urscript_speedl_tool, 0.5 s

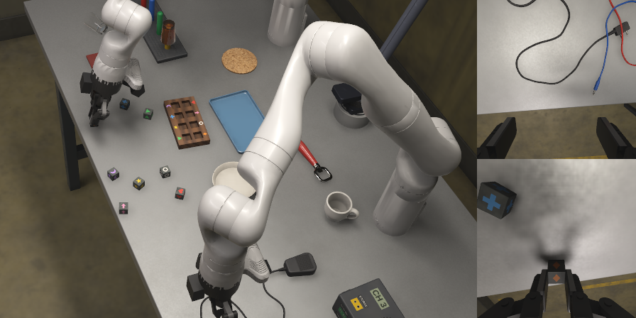R -194 1284 1117, -25 97 -6, 22 0 -97, 19. L 98 1168 566, 0 100 0, 36 0 -93, 85. Camera 2173, 10 78 62, 99 -12 0

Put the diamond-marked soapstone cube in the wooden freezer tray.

speedl(in_tool([0.002, 0.003, -0.041, 0.00, 0.00, 0.00]), a=5) # right
rq_move(227) # right
speedl(in_tool([0.000, 0.000, 0.000, 0.00, 0.00, 0.00]), a=5) # left
rq_move(0) # left
